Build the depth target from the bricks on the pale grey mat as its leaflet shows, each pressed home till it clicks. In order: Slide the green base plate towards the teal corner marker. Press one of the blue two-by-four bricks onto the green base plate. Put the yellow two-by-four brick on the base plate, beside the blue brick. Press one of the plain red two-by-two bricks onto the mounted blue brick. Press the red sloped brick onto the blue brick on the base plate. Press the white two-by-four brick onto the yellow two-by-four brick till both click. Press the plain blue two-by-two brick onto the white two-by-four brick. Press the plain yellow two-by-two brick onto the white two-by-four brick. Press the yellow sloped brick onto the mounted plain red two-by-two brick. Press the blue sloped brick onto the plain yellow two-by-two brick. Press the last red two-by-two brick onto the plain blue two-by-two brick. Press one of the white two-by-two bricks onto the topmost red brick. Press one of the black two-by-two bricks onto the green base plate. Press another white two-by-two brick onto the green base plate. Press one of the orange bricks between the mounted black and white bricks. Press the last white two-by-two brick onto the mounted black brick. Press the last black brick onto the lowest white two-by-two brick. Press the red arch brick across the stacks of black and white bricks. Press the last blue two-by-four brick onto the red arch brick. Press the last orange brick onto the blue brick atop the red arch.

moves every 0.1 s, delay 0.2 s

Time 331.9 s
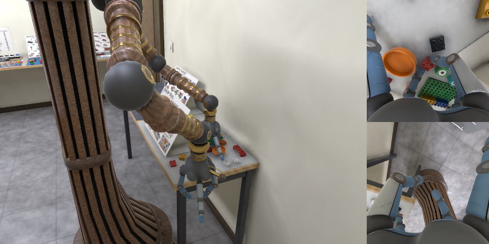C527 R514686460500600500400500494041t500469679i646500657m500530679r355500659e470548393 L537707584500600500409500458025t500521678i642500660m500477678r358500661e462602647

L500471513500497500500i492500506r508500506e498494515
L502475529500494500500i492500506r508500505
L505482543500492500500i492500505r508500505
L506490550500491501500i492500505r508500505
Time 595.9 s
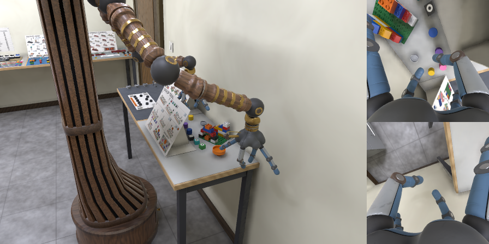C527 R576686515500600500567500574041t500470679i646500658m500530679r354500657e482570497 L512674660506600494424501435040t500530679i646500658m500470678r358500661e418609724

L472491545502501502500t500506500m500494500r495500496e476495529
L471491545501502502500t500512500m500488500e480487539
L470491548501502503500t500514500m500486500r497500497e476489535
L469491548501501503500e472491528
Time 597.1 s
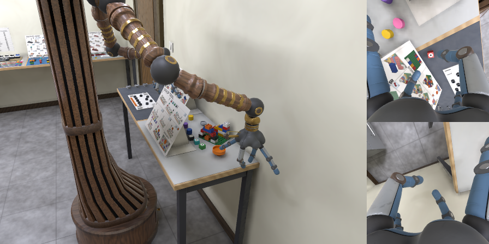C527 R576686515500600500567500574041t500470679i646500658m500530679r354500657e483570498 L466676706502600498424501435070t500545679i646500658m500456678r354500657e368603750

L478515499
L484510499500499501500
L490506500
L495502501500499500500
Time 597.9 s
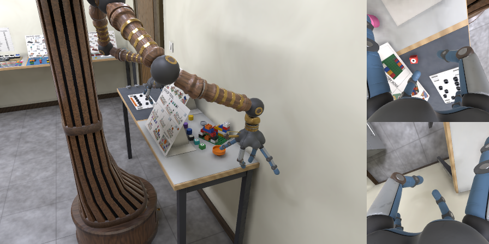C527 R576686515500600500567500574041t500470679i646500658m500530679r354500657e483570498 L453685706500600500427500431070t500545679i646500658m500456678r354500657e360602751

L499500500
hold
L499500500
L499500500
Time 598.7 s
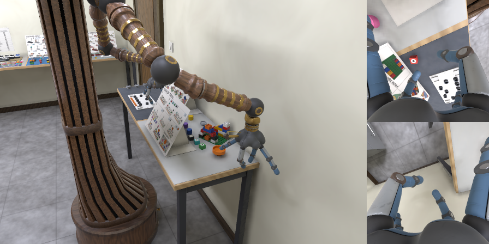C527 R576686515500600500567500574041t500470679i646500658m500530679r354500657e483570498 L454686705500600500427500431070t500545679i646500658m500456678r354500657e360602751

done
